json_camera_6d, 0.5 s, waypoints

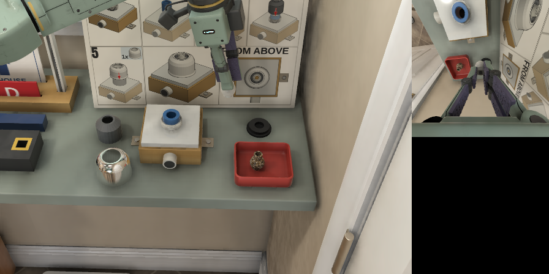R 36 -104 864, 21 69 69, 15 -72 68, 12. Camera 691, 1 -69 -72
{"arm": {"position": [0.036, -0.104, 0.864], "rotation": [-0.965, 0.043, 0.257, 0.148, -0.721, 0.677], "gripper": 0.012}}

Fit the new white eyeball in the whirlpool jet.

{"arm": {"position": [-0.060, -0.086, 0.850], "rotation": [-0.960, 0.014, 0.279, 0.189, -0.705, 0.684], "gripper": 0.000}}
